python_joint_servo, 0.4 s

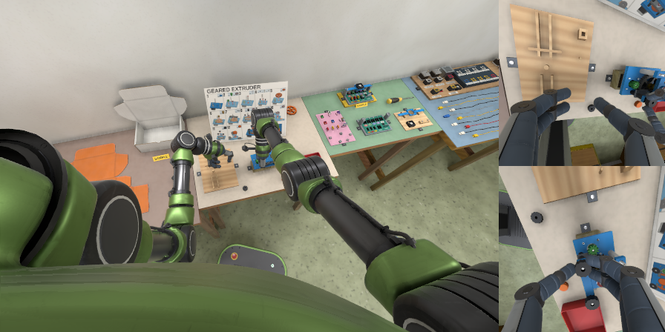R joints -30 44 31 7 -110 11, 551 65 118, 5 2 -100, 95 32 5, 15, tips 0 -17 144, 12 14 145, -12 16 146. L joints 18 -1 96 53 -86 99, 494 227 136, 11 -22 -97, 44 -86 24, 33, tips 0 26 146, 12 -24 146, -12 -25 146. Torso joints 829. Base. Head 13 63. Camera 95 17 964, 44 10 -89, 22 -98 0
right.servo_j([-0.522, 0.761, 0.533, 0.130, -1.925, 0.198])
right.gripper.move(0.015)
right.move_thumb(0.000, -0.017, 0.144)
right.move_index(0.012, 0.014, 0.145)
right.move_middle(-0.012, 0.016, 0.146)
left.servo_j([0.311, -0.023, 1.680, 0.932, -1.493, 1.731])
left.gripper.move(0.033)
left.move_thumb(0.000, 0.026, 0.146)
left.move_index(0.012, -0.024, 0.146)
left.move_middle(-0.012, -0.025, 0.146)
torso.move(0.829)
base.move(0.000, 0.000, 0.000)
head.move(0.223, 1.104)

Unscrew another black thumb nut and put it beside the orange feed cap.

right.servo_j([-0.614, 0.672, 0.696, -0.438, -1.855, -0.750])
right.gripper.move(0.000)
right.move_thumb(0.000, -0.002, 0.138)
right.move_index(0.012, 0.004, 0.141)
right.move_middle(-0.012, 0.004, 0.141)
left.servo_j([0.311, -0.022, 1.679, 0.931, -1.492, 1.732])
left.move_middle(-0.012, -0.024, 0.146)
